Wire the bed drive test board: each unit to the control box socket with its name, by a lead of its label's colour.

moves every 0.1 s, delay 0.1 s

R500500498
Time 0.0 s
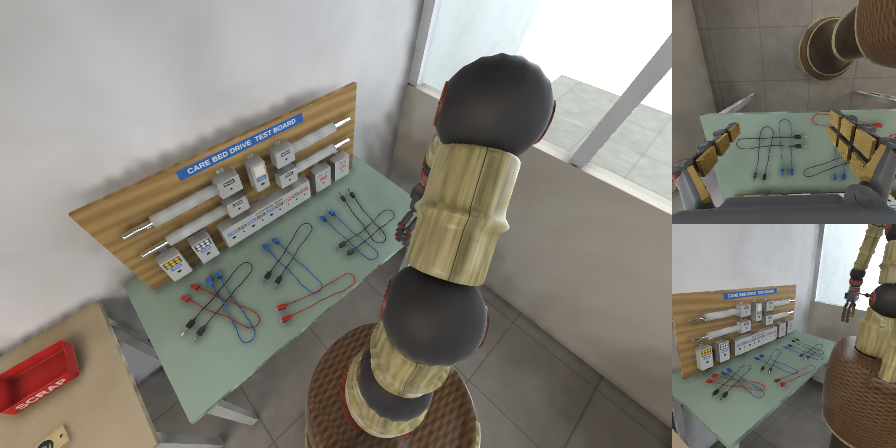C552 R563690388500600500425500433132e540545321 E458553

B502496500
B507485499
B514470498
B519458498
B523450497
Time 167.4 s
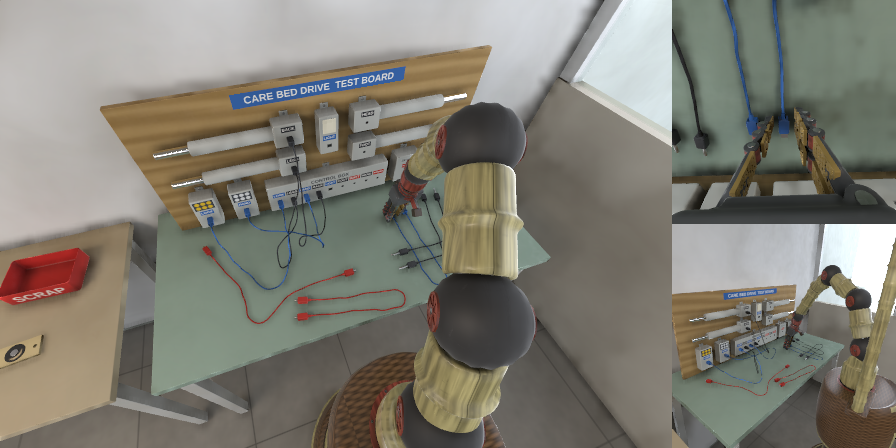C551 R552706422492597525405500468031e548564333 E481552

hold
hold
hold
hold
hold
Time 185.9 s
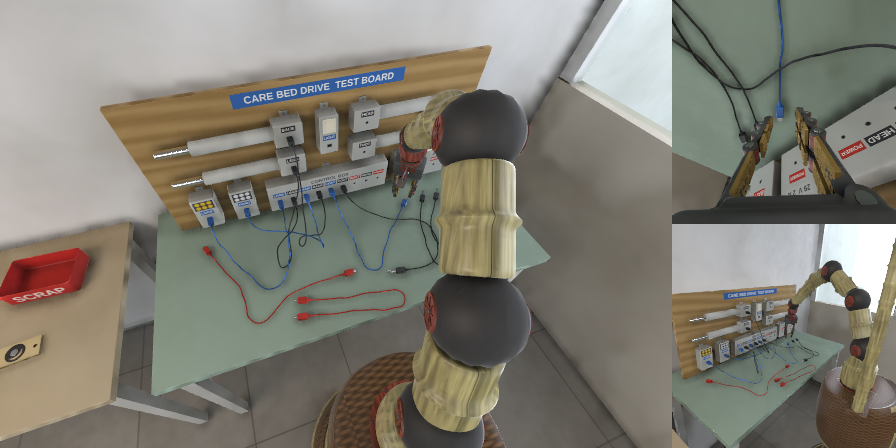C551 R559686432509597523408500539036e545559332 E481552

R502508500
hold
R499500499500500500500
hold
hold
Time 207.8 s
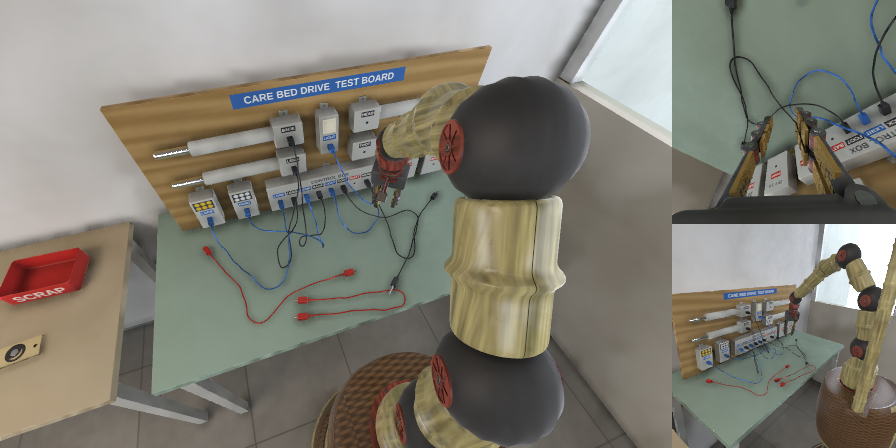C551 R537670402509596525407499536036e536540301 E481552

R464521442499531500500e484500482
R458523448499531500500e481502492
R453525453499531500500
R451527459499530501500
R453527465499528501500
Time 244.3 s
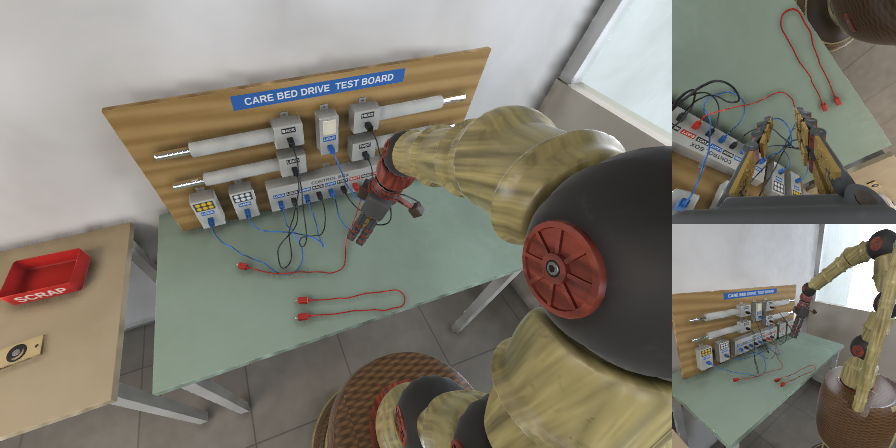C551 R513655363477597510462501408036e538532268 E481552

R459546467499482501500
R458547470499483501500
R458549474499483501500
R459548478500484501500
R467545484500489501500
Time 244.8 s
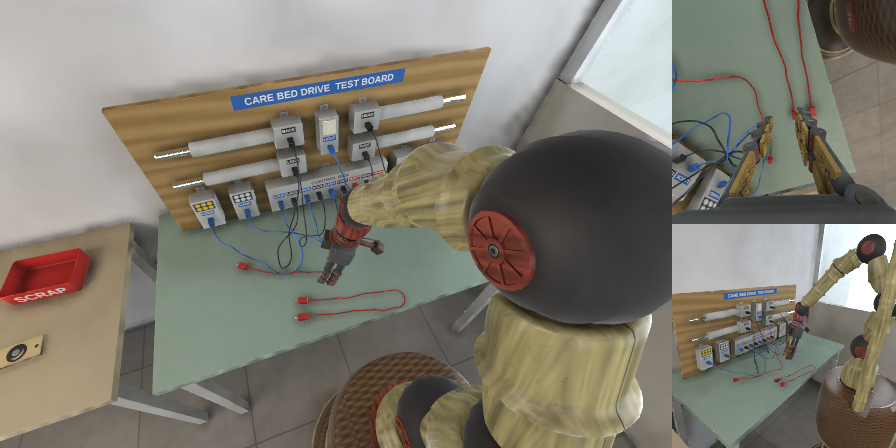C551 R492679347475597502492500400036e533536278 E481552

R478539490500494502500
R489524496
hold
R500500501501500501500
hold
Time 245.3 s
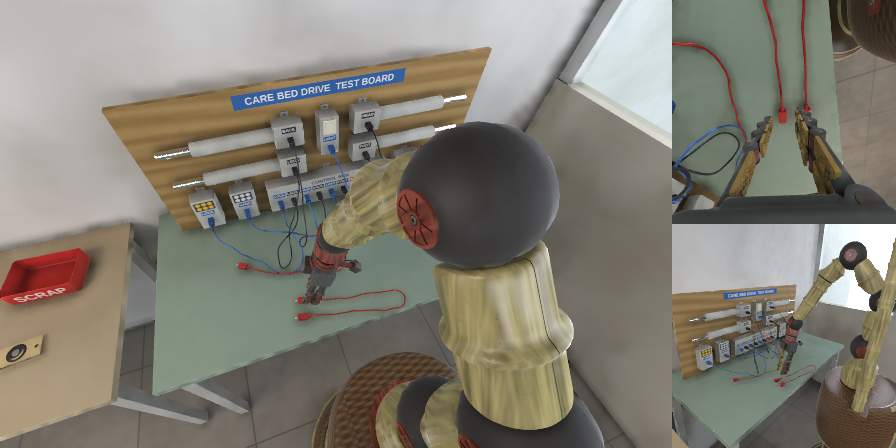C551 R482695342474597499503500400036e526542289 E481552

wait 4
R501500500
hold
hold
R500501500
hold
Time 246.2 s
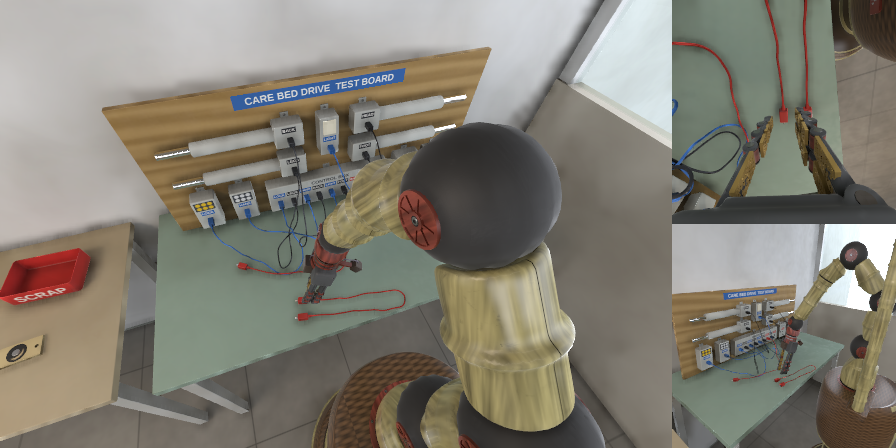C551 R482694342474596499503500400036e526542289 E481552

R500502500
R498510500
R496518500
R494523500
R495521499
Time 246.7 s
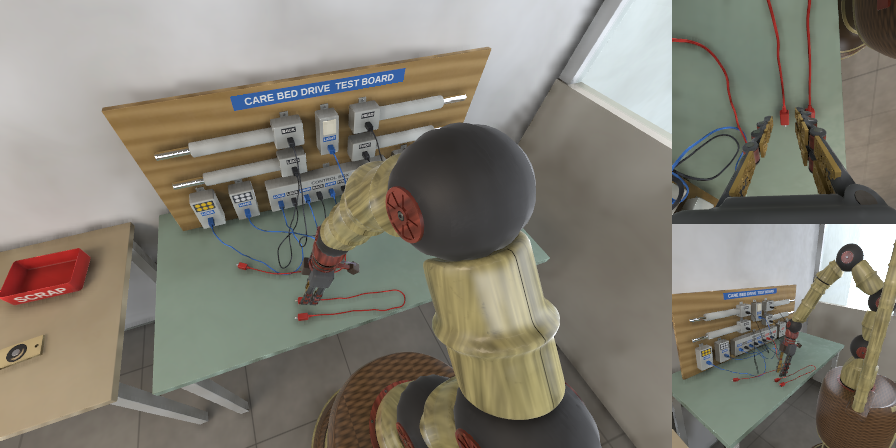C551 R480699343474596499503500400036e524544292 E481552

R496518499500500500500
R497515499
R498509500
R500504499
hold
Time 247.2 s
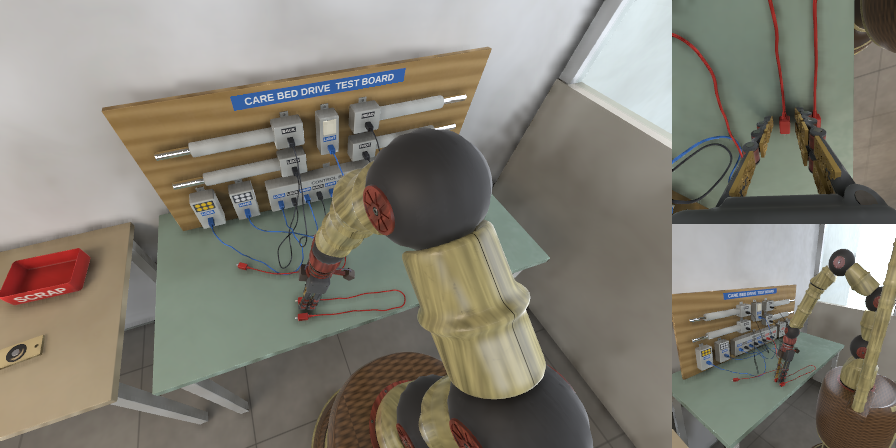C551 R478706343474597499503500400036e520549298 E481552

R501500499500500500464
hold
hold
hold
hold
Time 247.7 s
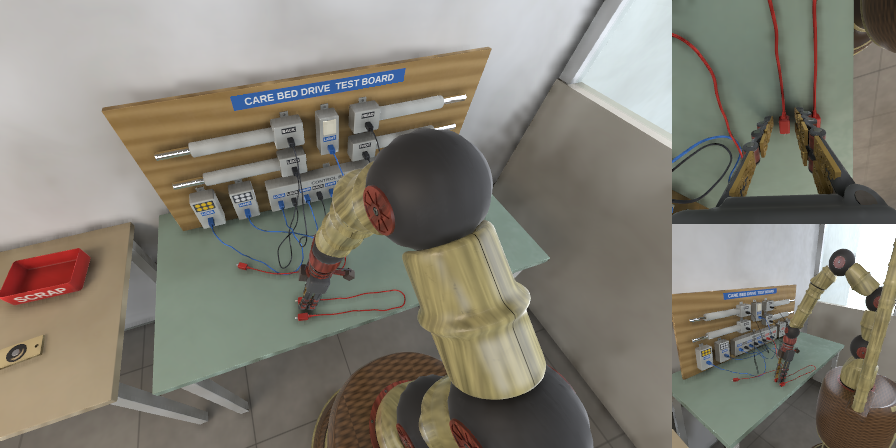C551 R478706343474597499503500400034e520549298 E481552

hold
hold
hold
hold
hold
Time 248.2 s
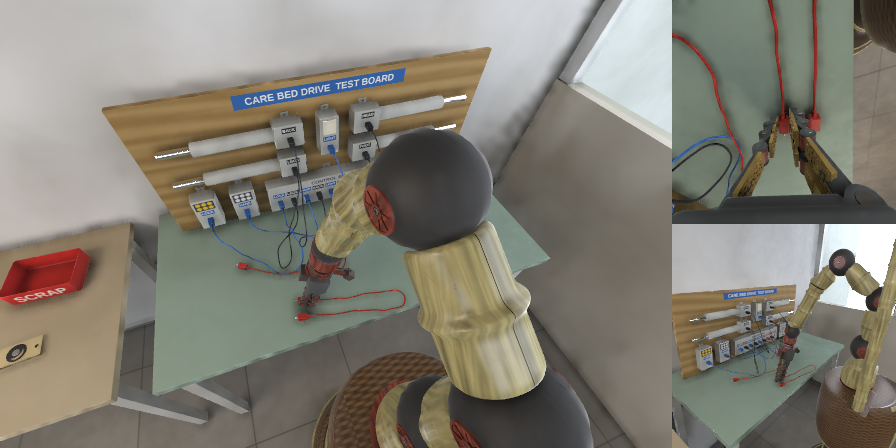C551 R478706343474597499503500400017e520549298 E481552

hold
hold
R509487500500501501500
R519473502500502500500
R533468508500506500500
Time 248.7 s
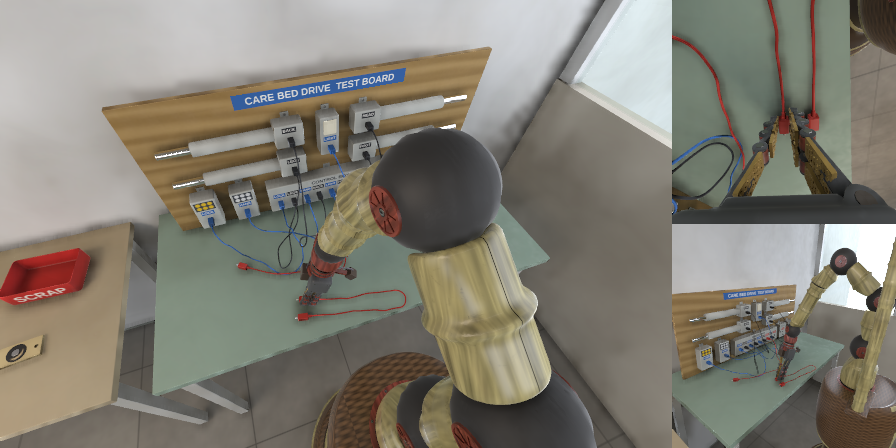C551 R481703343473596499502500400017e521548296 E481552

R544475513500510500500
R551481517500513500500
R554483518500515499500
R555485519499516498500
R555487521499516498500
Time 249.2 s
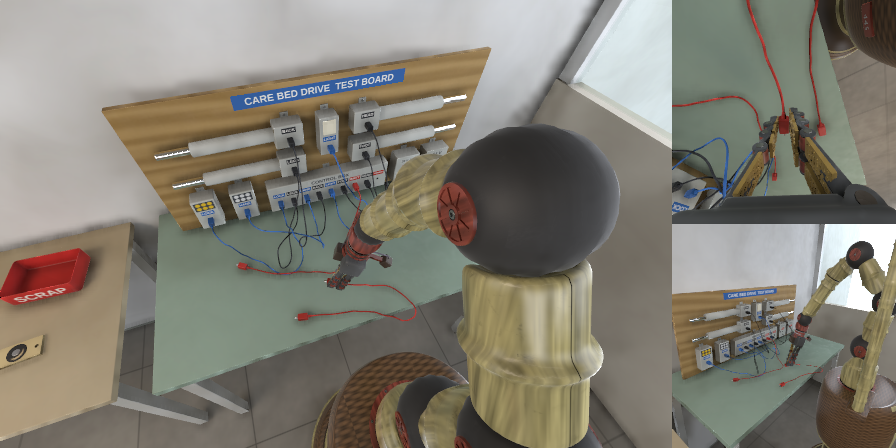C551 R503691350473596505482500402017e533541287 E481552

R555489522500516499500
R555491523500516499500
R555493524500516498500
R554495525500515498500
R554497526500516499500
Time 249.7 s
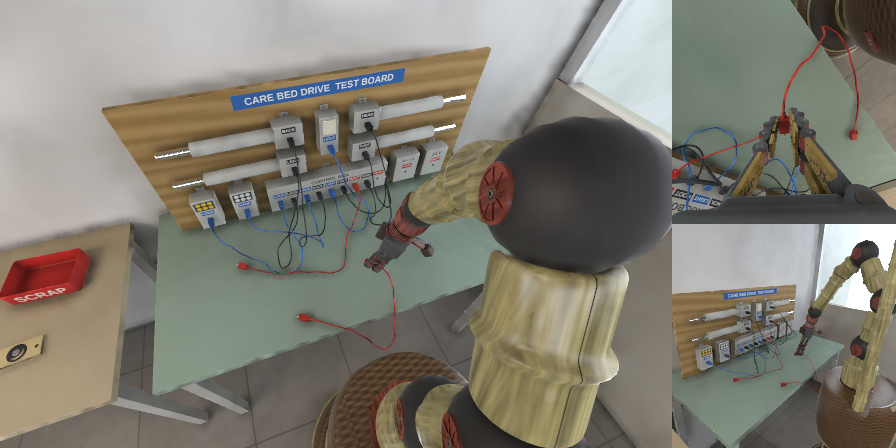C551 R530685362475596511456499410017e541539287 E481552

R554497527500516499500
R554498527500516499500
R553498527500516499500
R552498530500516499500
R549497534501517498500
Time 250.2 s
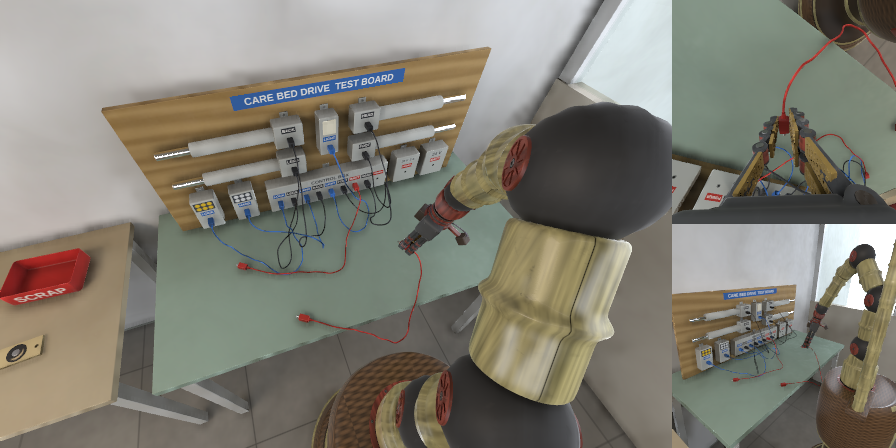C551 R557683375479596517434498425017e549541294 E481552

R542497541501517498500
R535497546500517499500
R526496552500517499500
R519497555501517499500
R511496557501515499500
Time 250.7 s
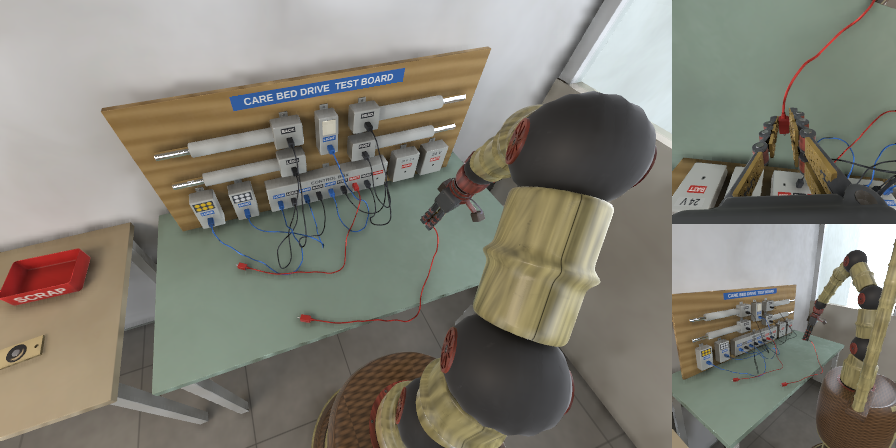C551 R575681398486597521415499448017e557546307 E481552

R507497557501514500500
R501498556501511500500
R496499555502509500500
R490500553502506499500
R487502551501504499500
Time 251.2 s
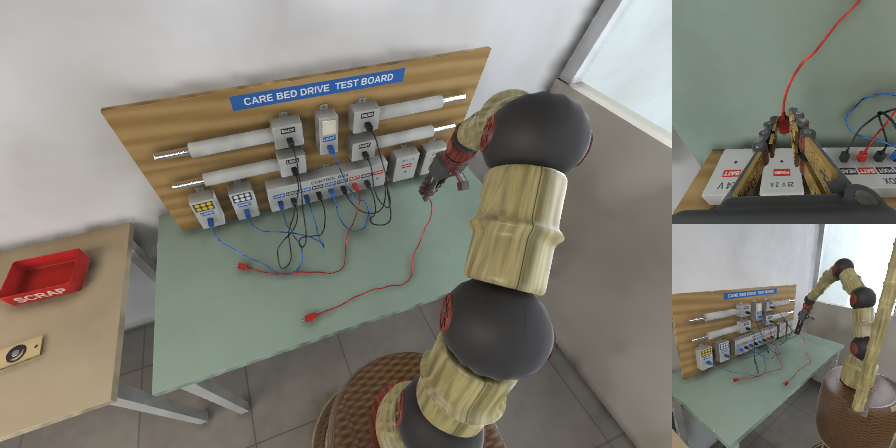C551 R577680427490597524406499466017e558556325 E481552

R486506546501502500500
R487512541
R489517531
R491518522
R495512511
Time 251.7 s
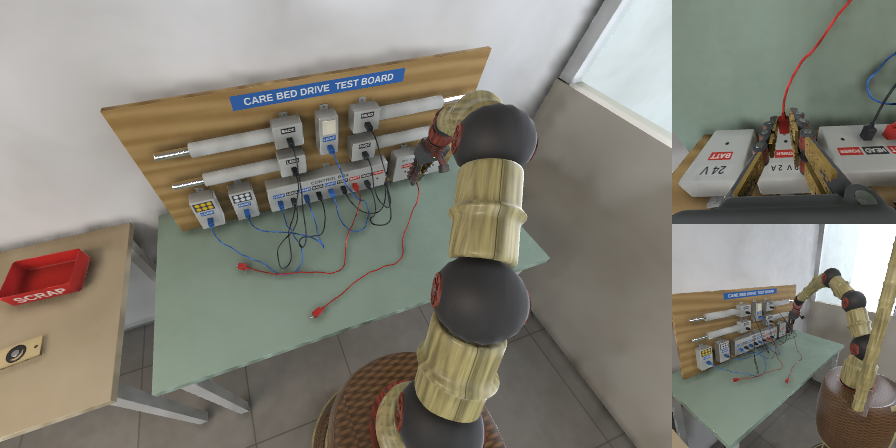C552 R571685448491597524405499468017e557568340 E481552

R498505503501501500500
hold
hold
hold
hold
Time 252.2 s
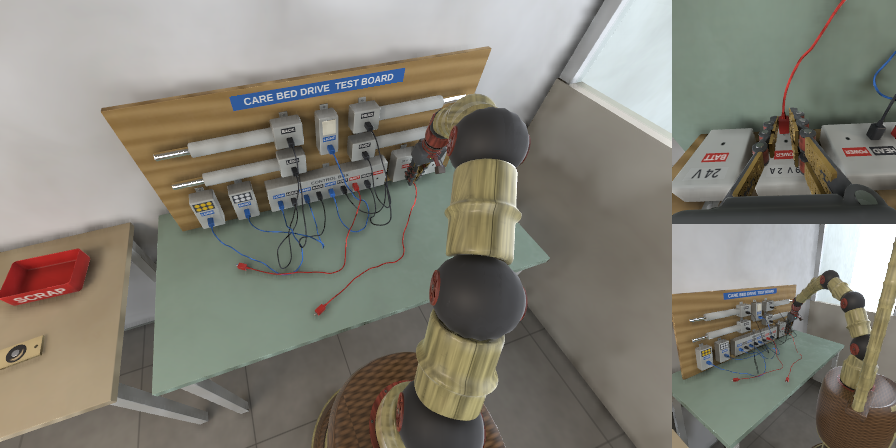C551 R571687450491596525405499469017e557571343 E481552

hold
R499499498
hold
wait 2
R496499504500499500500
R494499510500499499500
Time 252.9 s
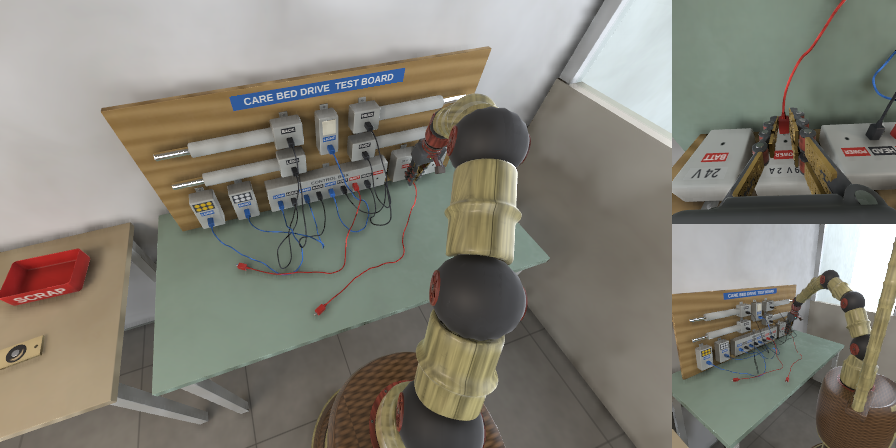C551 R571687450491597525405499469017e557571343 E481552

R493499513
R494500513
R495499514
R493499516
R494500514
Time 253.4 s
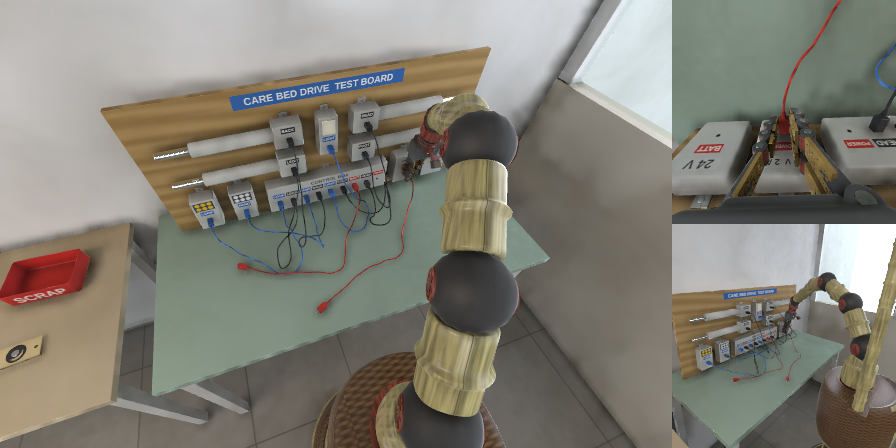C551 R568687455492597523405500468017e555575347 E481552

R495499510
R497499504
R499499498
R499499497
hold
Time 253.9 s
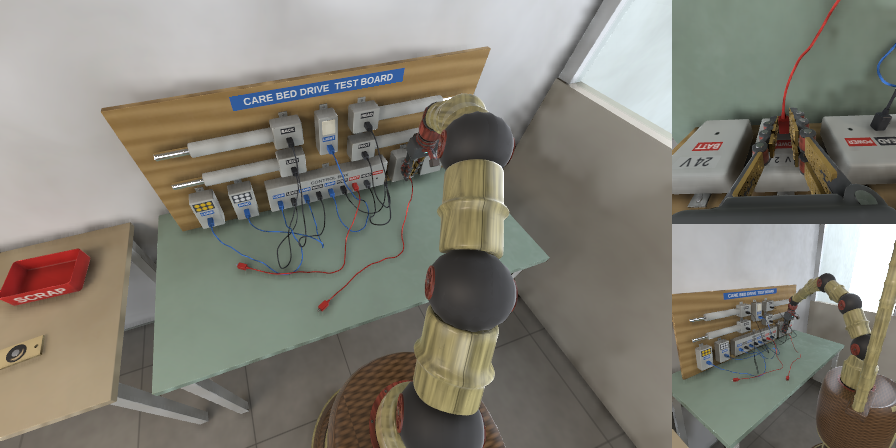C551 R568687456493597523405500468017e555575347 E481552

hold
hold
hold
R498499498501500501519
hold
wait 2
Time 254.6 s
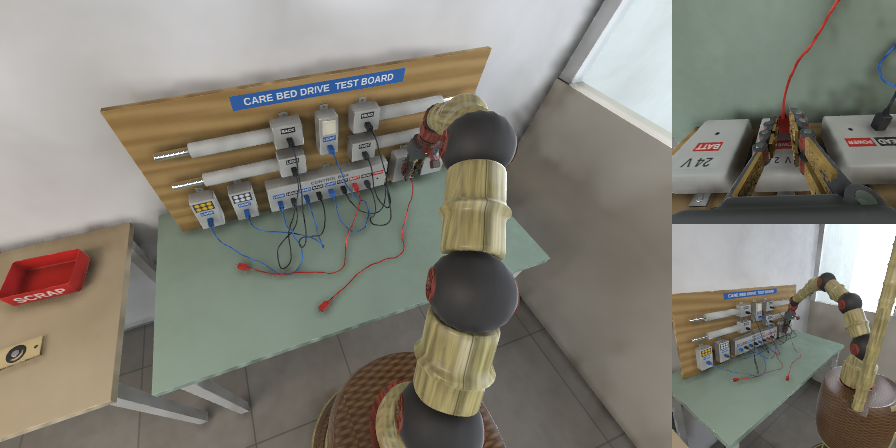C552 R568687455492597524405500469017e555575346 E481552

hold
R499499499
hold
hold
hold
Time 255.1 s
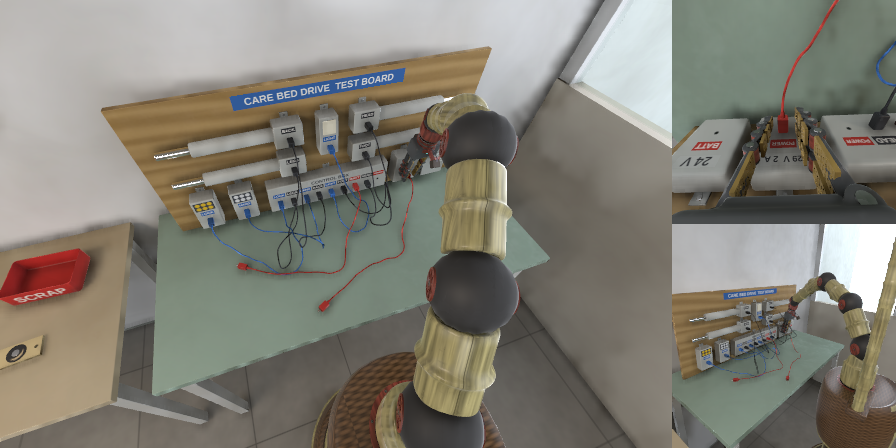C551 R568687456492597525405500469036e555574346 E481552

hold
R502485491500499500500
R505471484500497500500
R508466477501494500500
R509477471500490500500
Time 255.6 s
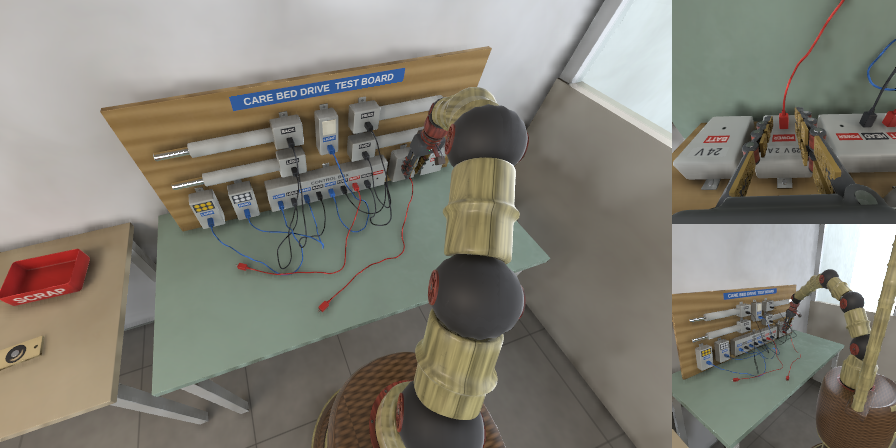C551 R570679452491596525406500466036e556570343 E481552

R511483463499485500500
R512484456499482500500
R510488449499480500500
R507494446499479500500
R505499444499479500500
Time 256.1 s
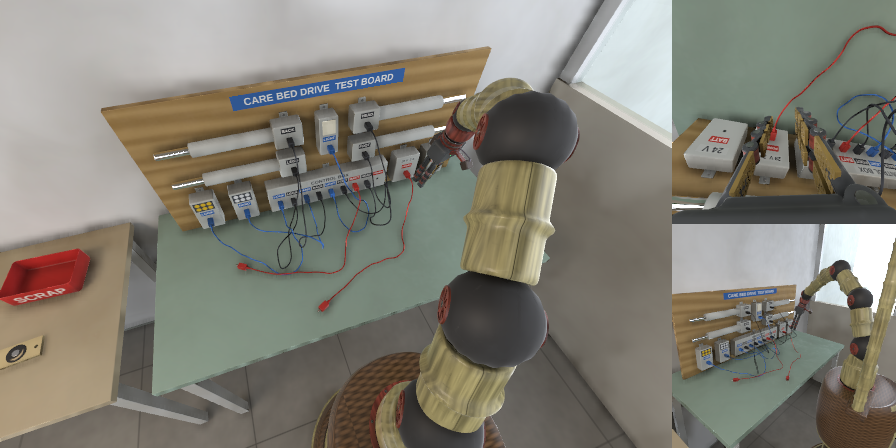C551 R575671431485596522420501441036e558558329 E481552

R504502444499479500500
R502503444499479500500
R499503446499479500500
R492503448499479500500
R485503452499479500500
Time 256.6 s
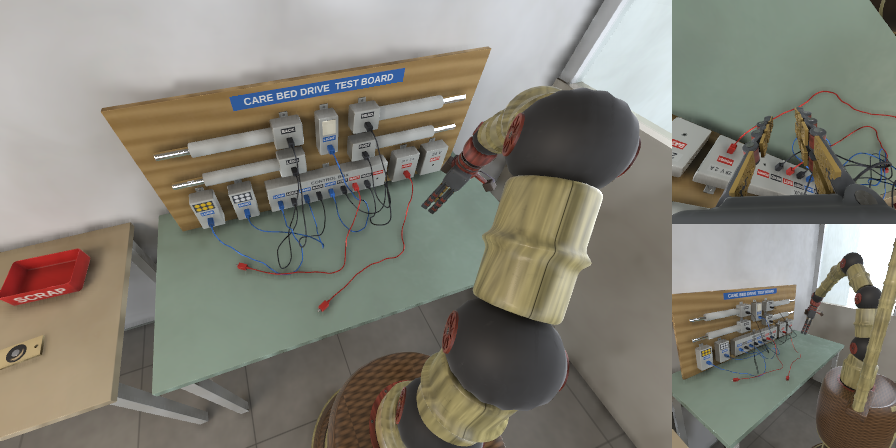C551 R576672404478596515446501416036e559549313 E481552

R476503456499479500500
R470503459499479500500
R462504462499479500500
R458504464499480500500
R456504465499480501500
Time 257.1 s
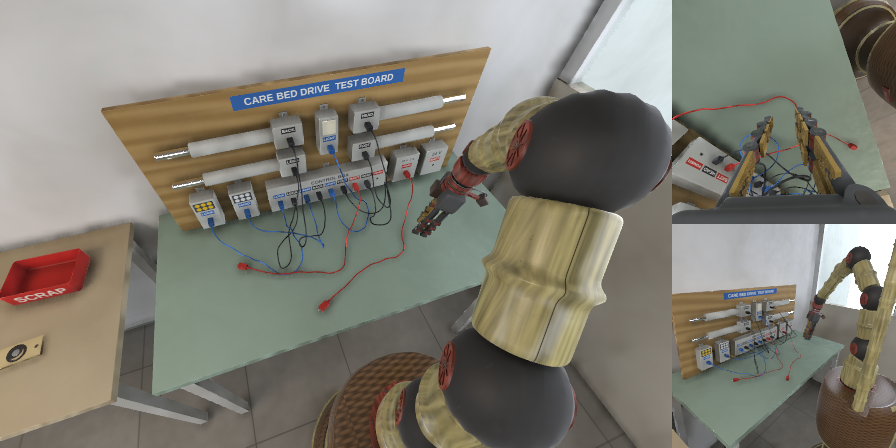C551 R561673383475597506480501402036e553543302 E481552

R456504466499479501500
R455505467499479501500
R455506467500479500500
R455508467500479500500
R454509469500479501500
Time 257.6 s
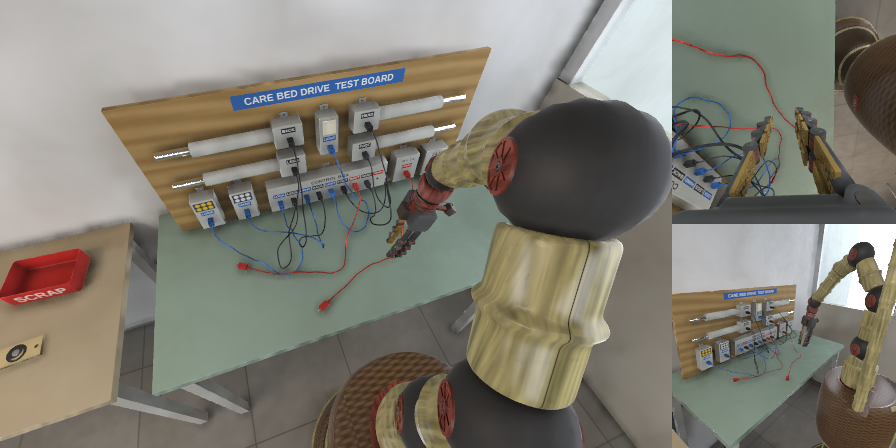C551 R539675366475597496516501401036e545540293 E481552

R453511471499480501500
R453513472499480501500
R452515473499479501500
R452517474500479501500
R451518475500480501500
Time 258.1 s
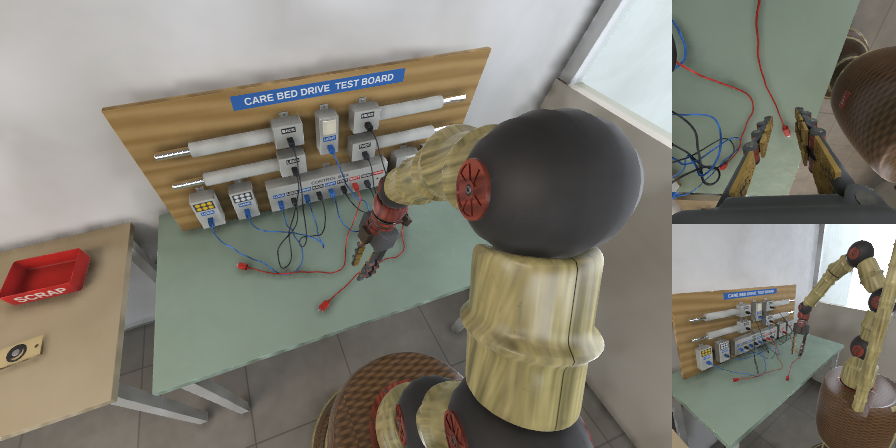C551 R515682353478597487551500414036e537540290 E481552

R453519476500481501500
R462524480500485501500
R474528484500491501500
R487521491500496502500
R496509497
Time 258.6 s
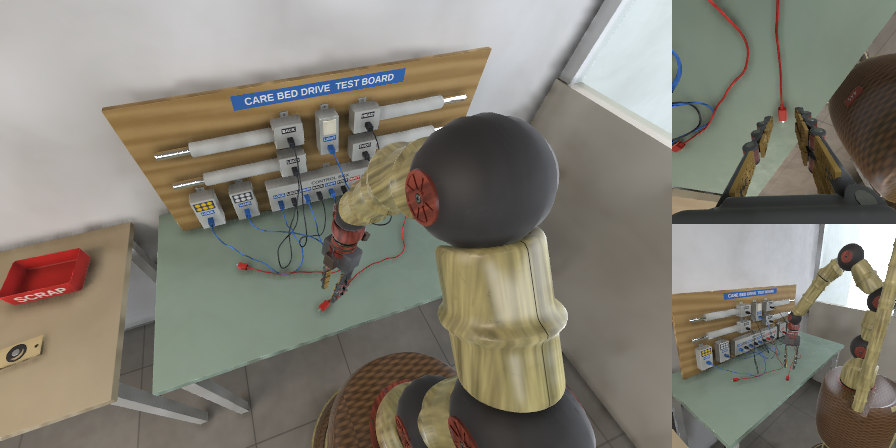C551 R496693342483597481571499430036e528543294 E481552

R500501500500500501500
hold
hold
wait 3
R501501500
R502502500
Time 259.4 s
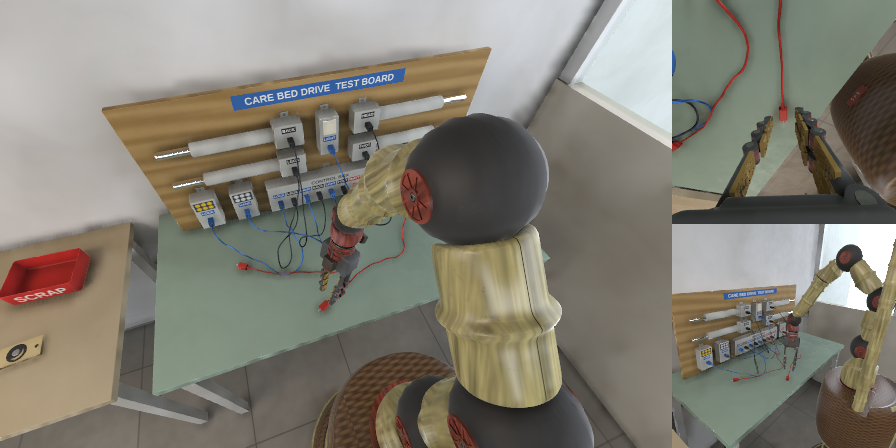C551 R495694342482597481572500430036e528544295 E481552

hold
hold
hold
R499510498
R498519496
R497524495
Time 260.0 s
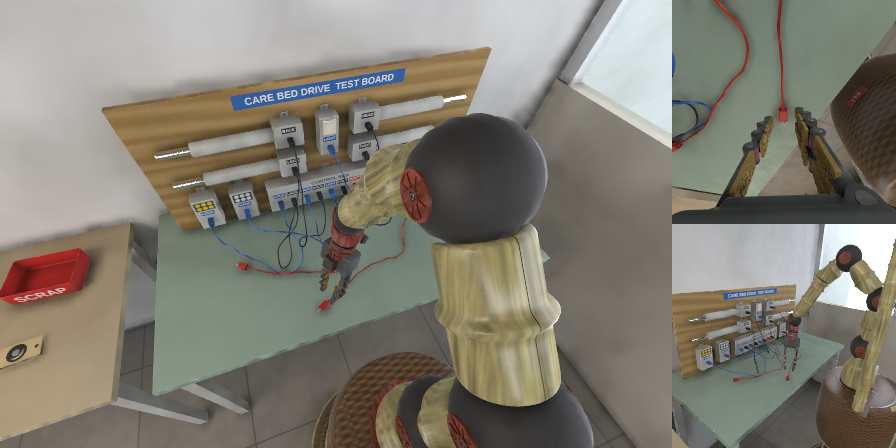C551 R495694342482597481572500430036e527545296 E481552

R497521496
R498518496
R499516496
R499510498
hold
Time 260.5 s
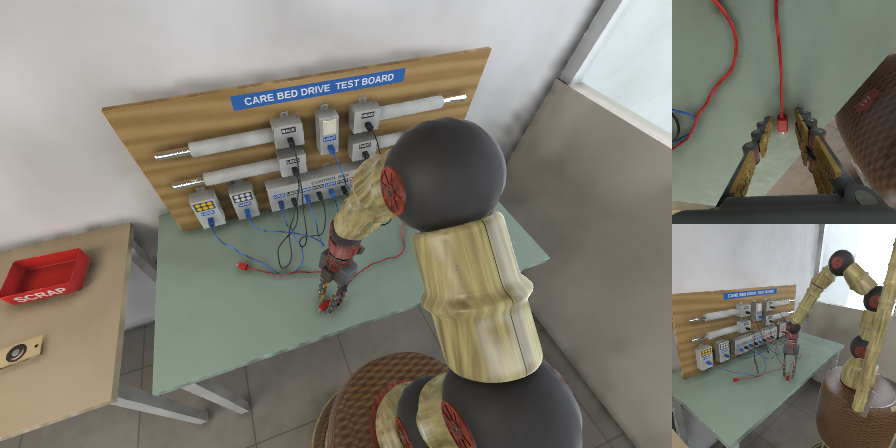C551 R494706340482596481572500430036e524550303 E481552

hold
R501500499500501500464
hold
hold
hold
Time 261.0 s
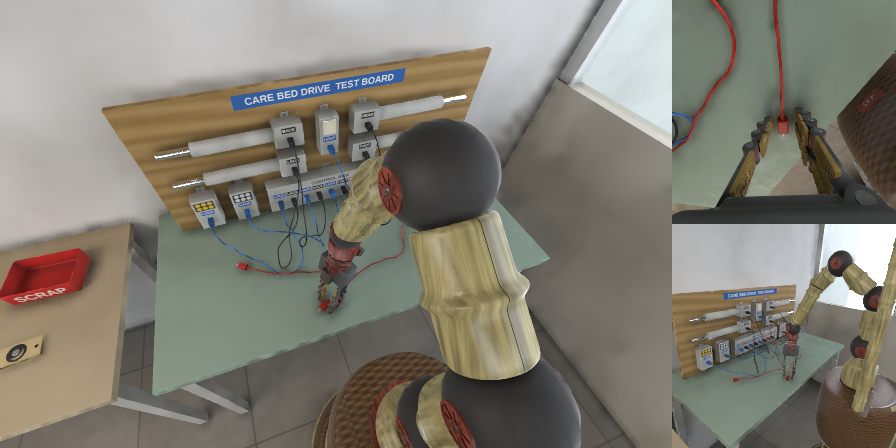C551 R494706340482597481571500430036e524550303 E481552

hold
hold
hold
hold
hold
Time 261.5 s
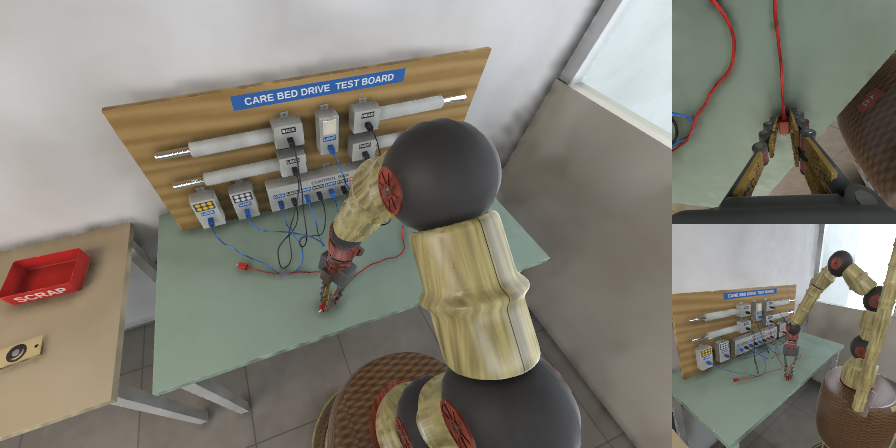C551 R494706340482597481571500430018e524550303 E481552

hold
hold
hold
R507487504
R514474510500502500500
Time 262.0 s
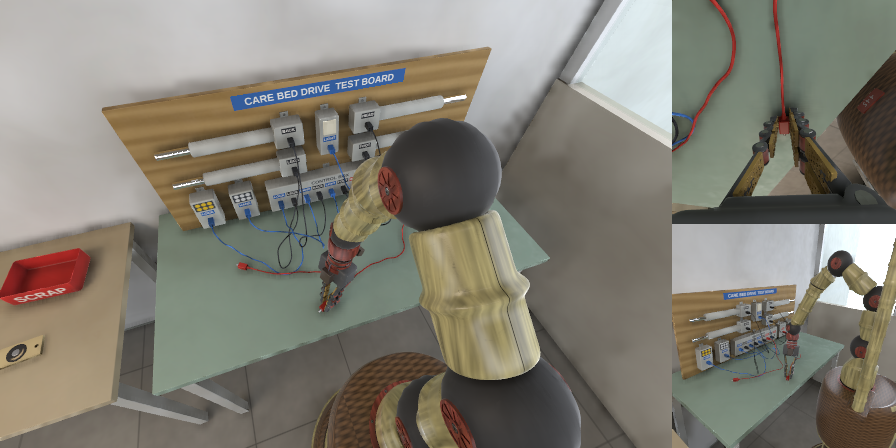C551 R494706340482597481571500430017e524550303 E481552

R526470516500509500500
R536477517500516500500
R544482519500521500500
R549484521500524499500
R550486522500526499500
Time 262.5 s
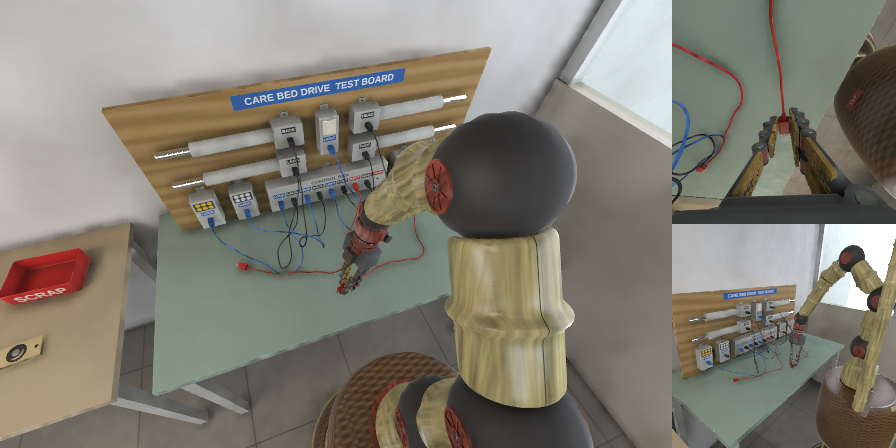C551 R510693349477596486552501415018e533544296 E481552

R550488524500526499500
R550489525500526499500
R549490526500527499500
R548491528500527499500
R548493530500527499500
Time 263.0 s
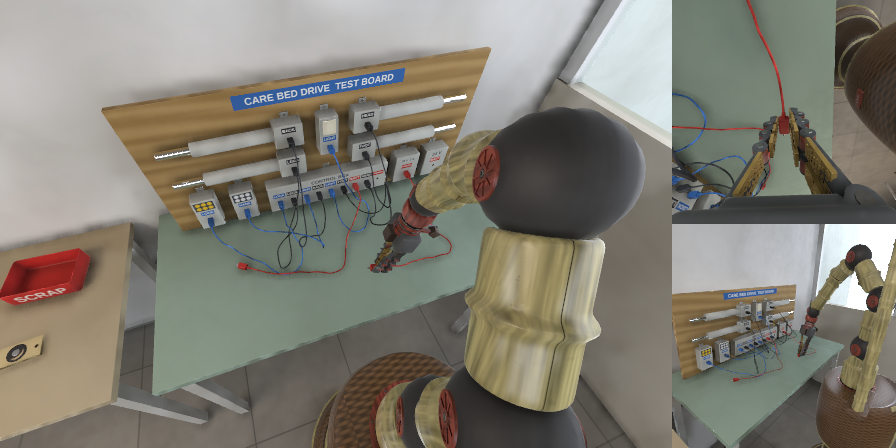C551 R535687361473596498509500400017e543543295 E481552

R547494532500527499500
R546495533500528499500
R546495534500528498500
R544496535500528499500
R537495541501530499500
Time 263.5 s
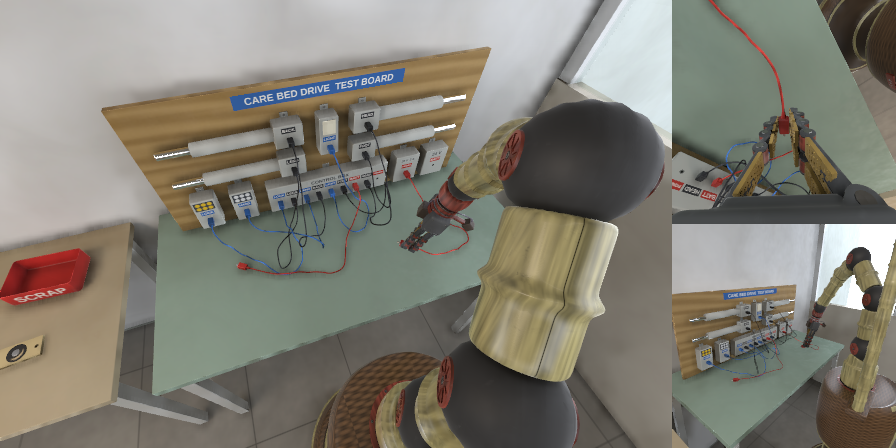C551 R556684376475596508467499406017e551544300 E481552

R527495547501532499500
R512495552500532499500
R499495554501531499500
R488495554501528499500
R481496552501525499500
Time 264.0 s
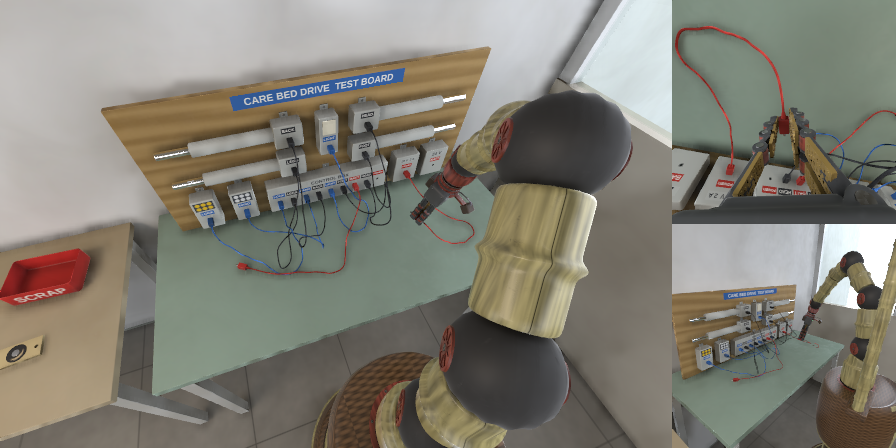C551 R567681403484597520420499440017e554548310 E481552

R475498548501521500500
R471499545501516500500
R467499540502510500500
R465501537501506500500
R468507532501504501500
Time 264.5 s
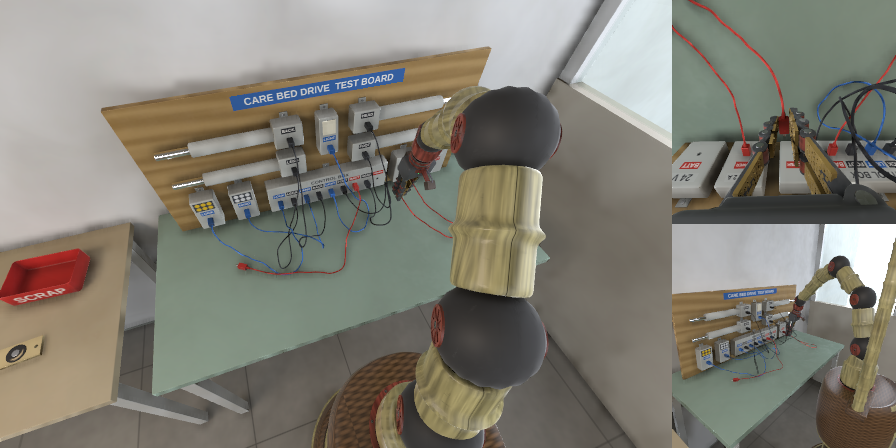C551 R553680426492597524406500466017e548553323 E481552

R474512530
R483518524
R489518518501500500500
R495513509
hold
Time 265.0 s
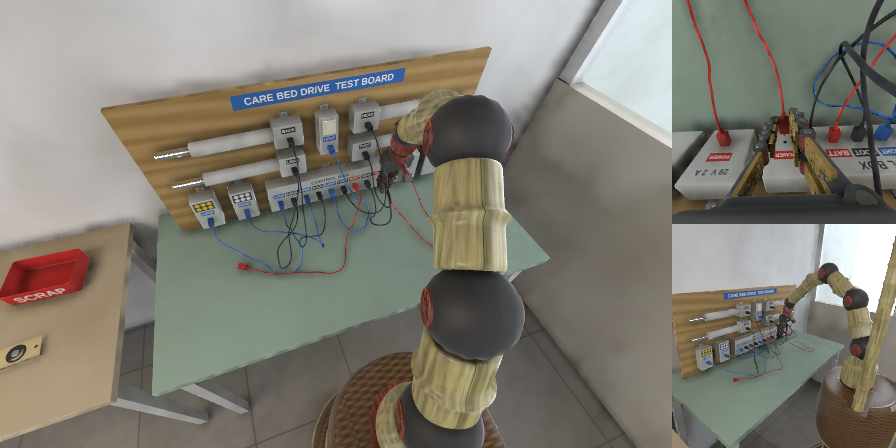C551 R543687439492597524405500469017e544562335 E481552

hold
hold
hold
R498499505497500499500
R496498510495500498500
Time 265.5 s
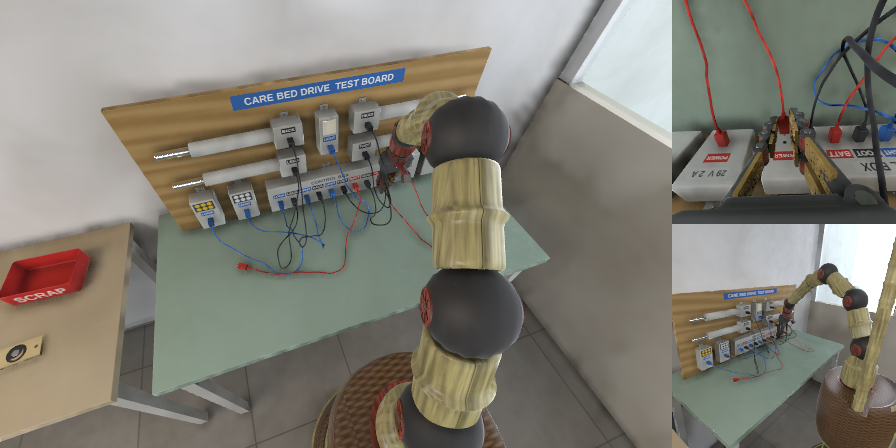C551 R543687440492597524405500469017e543563336 E481552

R495499512495500498500
R496501509
R497499509
R497500509501500500500
R495500513502500501500
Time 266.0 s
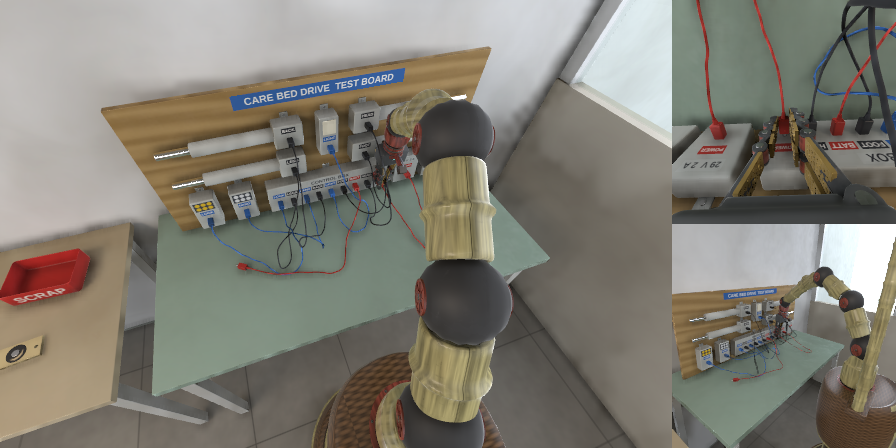C551 R541687445494598518405500469017e542567341 E481552

R494500515
R495500515
R496500510
R498500504
R500499499
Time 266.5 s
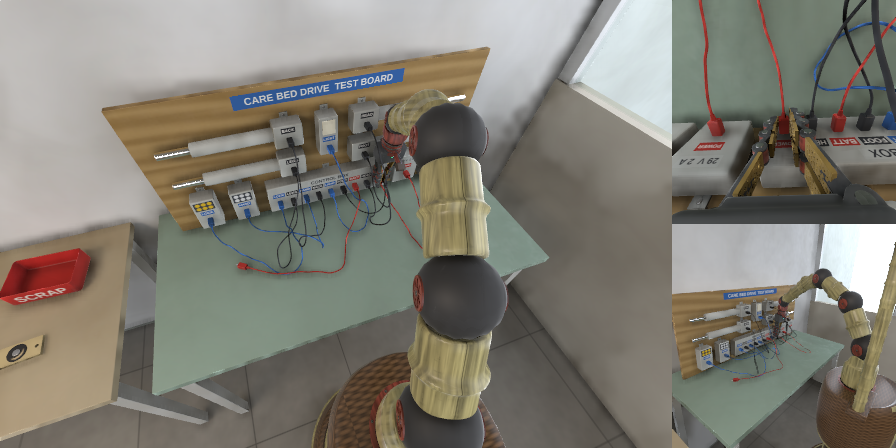C551 R541687448494598517405499468017e541570345 E481552

R500499498
hold
R499499499
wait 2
R499499499501500500519
hold
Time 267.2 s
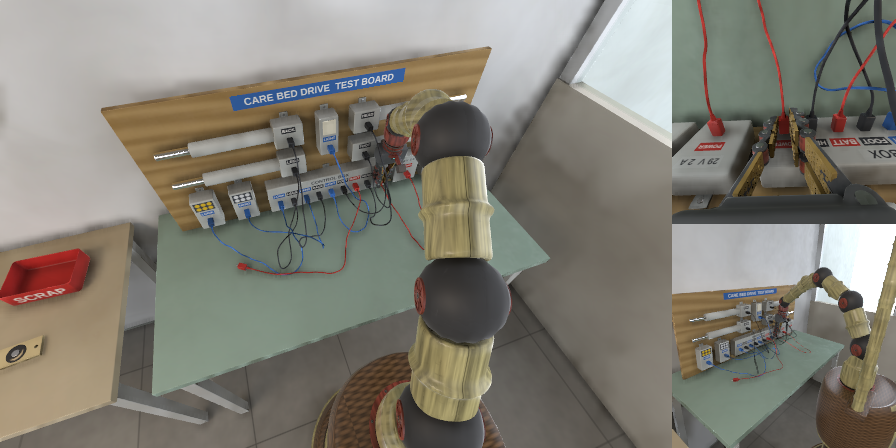C551 R541687446493598519405500468017e542568342 E481552

hold
R500499498
hold
hold
hold
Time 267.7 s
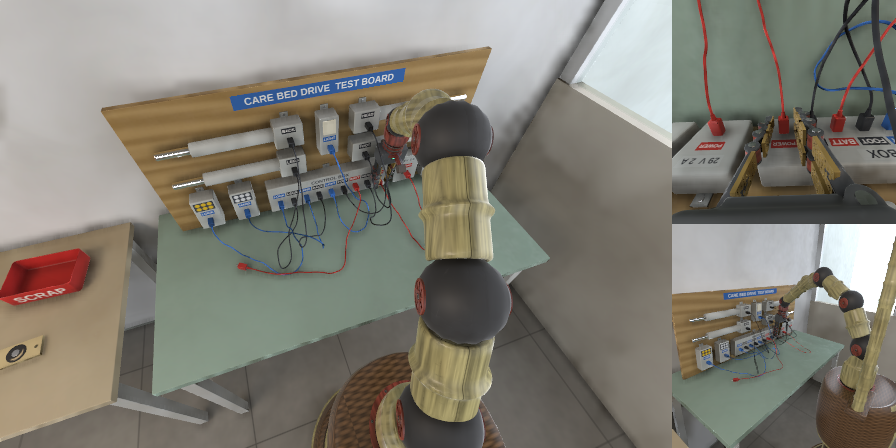C551 R541687446493598520405500468036e542568341 E481552

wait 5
R499500499
hold
hold
hold
R503486492503500501500
R508473484505500502500
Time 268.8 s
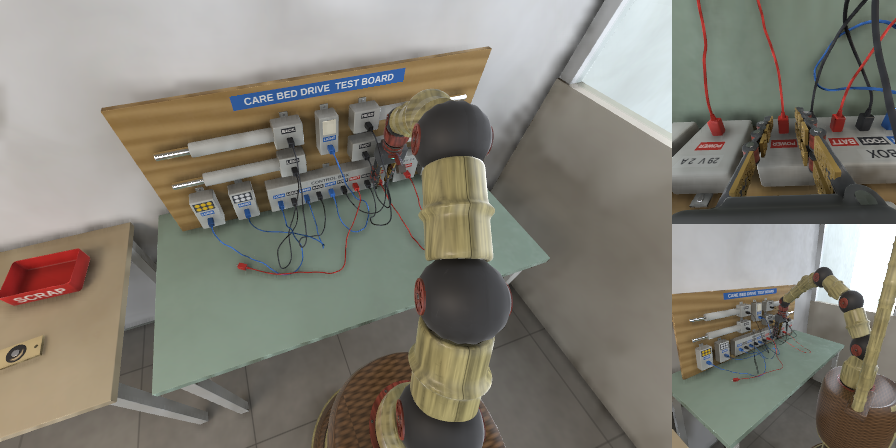C551 R541687446493598520405500468036e542568341 E481552

R516469478504498501500
R522480475501496501500
R529486467500494500500
R536486455500492500500
R535488443500491500500
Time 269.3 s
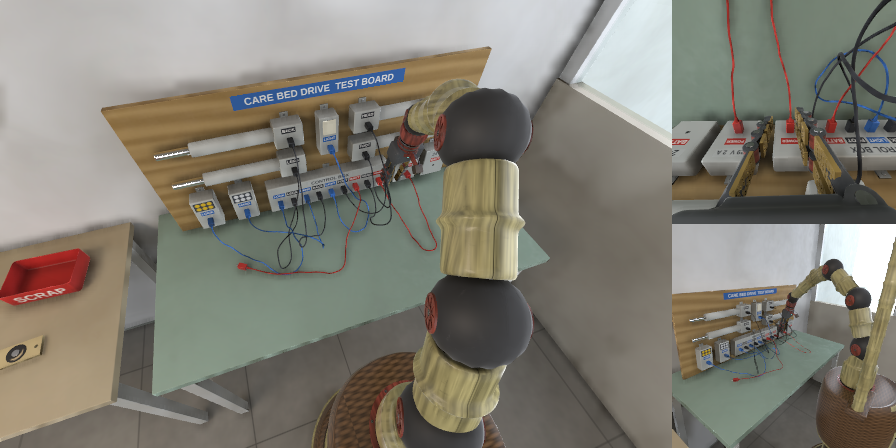C552 R550675435491596525407500464036e546556328 E481552

R531492438499491500500
R524496435499491500500
R517497434499491500500
R501499433499490500500
R485500435499489499500
